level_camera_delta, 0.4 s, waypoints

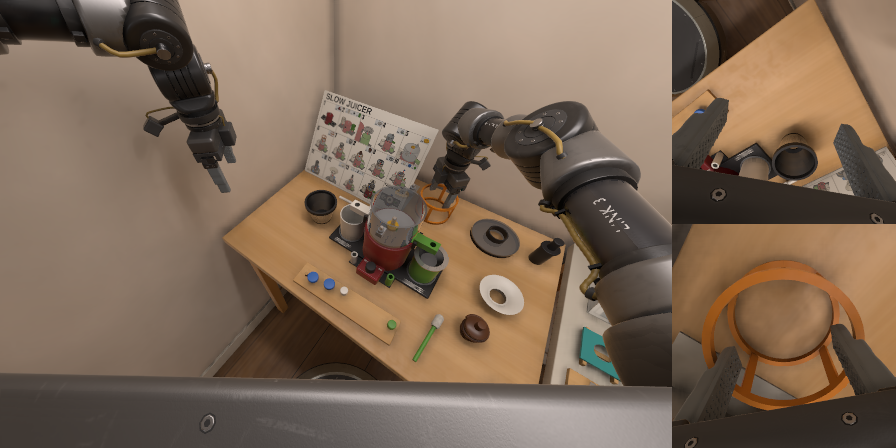R 344 591 557, 0 100 0, 24 0 -97, 76. L -249 377 430, 0 100 1, -12 0 99, 90. Base. Head 1 53. Camera 670, 0 80 60, 100 0 0

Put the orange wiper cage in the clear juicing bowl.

R500505500500500500520 L500500500 B500500500
